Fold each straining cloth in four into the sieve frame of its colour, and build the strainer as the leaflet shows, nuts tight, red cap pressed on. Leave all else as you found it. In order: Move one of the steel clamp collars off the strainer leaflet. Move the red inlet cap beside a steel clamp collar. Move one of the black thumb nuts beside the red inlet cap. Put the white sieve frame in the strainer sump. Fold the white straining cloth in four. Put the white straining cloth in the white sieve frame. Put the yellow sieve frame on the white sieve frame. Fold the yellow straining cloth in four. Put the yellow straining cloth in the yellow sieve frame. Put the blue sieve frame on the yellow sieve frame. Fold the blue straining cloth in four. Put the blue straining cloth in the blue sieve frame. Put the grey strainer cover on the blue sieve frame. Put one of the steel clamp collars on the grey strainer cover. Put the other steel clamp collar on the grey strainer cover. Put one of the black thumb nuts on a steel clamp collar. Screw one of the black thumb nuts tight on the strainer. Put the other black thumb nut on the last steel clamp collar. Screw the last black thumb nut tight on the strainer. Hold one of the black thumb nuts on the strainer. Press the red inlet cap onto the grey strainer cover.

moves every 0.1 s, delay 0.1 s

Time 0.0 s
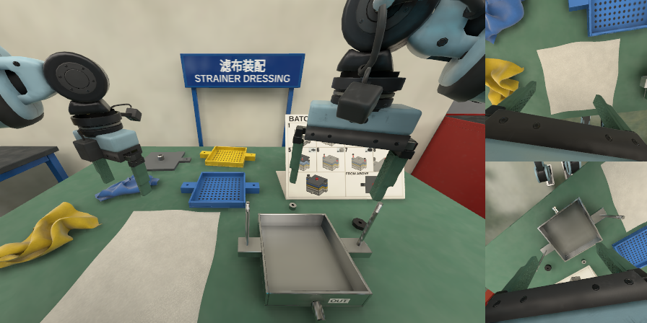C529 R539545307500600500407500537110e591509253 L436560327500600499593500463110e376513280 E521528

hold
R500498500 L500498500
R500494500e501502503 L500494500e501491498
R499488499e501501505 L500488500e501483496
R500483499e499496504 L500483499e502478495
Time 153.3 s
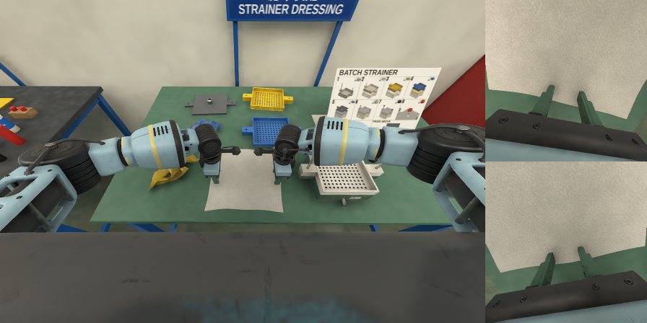C555 R536648333500600500501500600045e599565299 L476648334500600500499500400044e410575298 E500554

R500503500
R500503500500500500493 L500503500
R501503500500500500493 L500503501501500500493
R501503500500500500493
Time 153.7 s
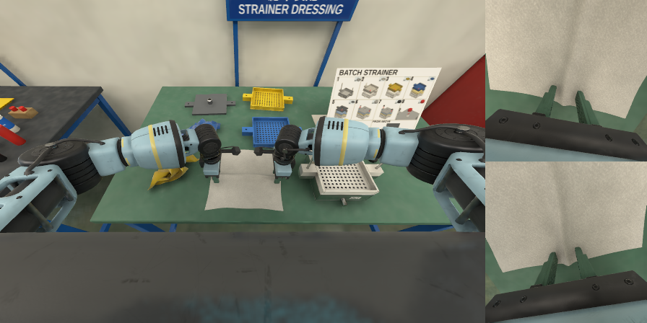C555 R536648333500600500501500600031e599565299 L476648334500600500498500400031e410575298 E500554

R501503501500500500493 L499503500500500500493
R500503501500500500493
R500503500500500500493 L499504501500500500493
R500503500500500500493
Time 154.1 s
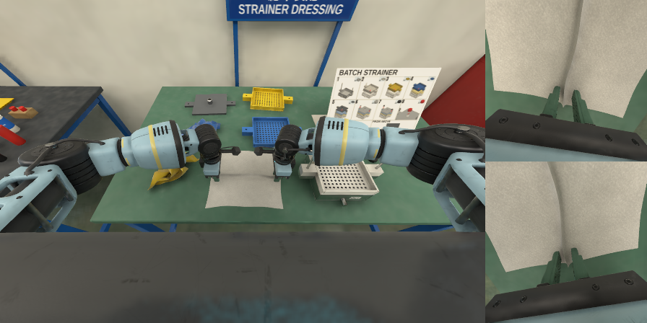C555 R536648333500600500501500600017e599565299 L476648334500600500498500400017e410575298 E500554

R501503500500500500493 L499503500500499500493
R501503500500500500495
R501504500500500500496 L499503500500500500496
hold
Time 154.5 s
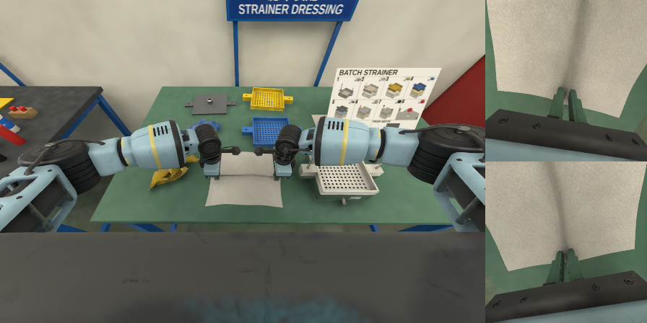C555 R536648333500600500501500600004e599565299 L476648334501600500499500400005e410575298 E500554

R501503500500500500497 L500504500500500500497
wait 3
L499503500
R501504500500500500504 L499503500500500500504
hold
R501503500
L500504500
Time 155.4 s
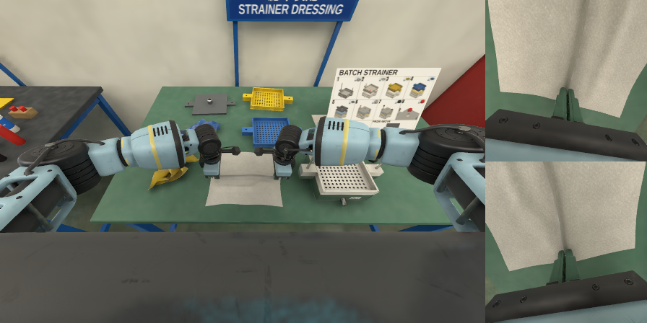C555 R536648333499600500501500600002e600565299 L476648334501600501499501400002e410575298 E500554

hold
hold
L499503500
R501504500
hold
L500504500
R501503500
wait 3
R501500501 L499500500
R501497502 L499497501
R500490503 L500491503
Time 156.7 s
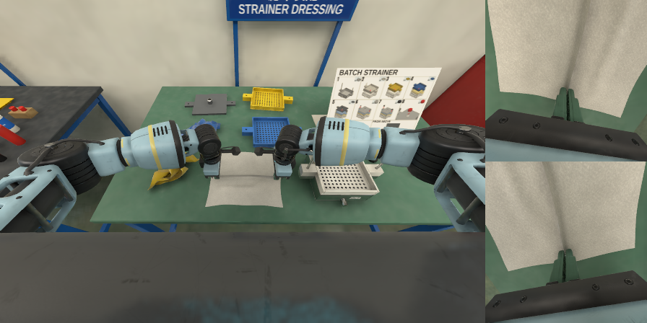C555 R536647333499600500501500600002e600565298 L476647333501600500499500400002e409575297 E500554

R500485503 L500485503
R500482503 L500482504
R500481504 L500481505
R500481507 L500480507
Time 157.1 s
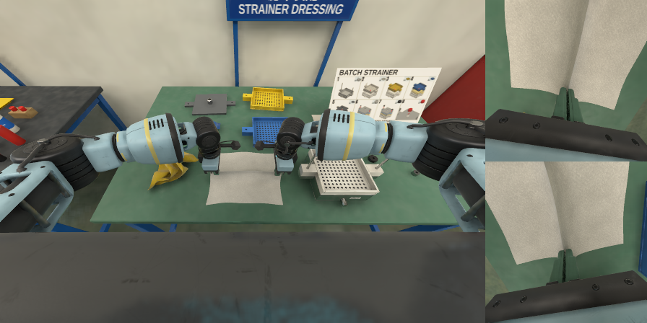C555 R536640335499600500501500600002e601561299 L476640335501600501499501400002e409572299 E500554

R500482508 L499481508
R500483510 L499483510
R500483512 L500484512
R500484513 L500485513
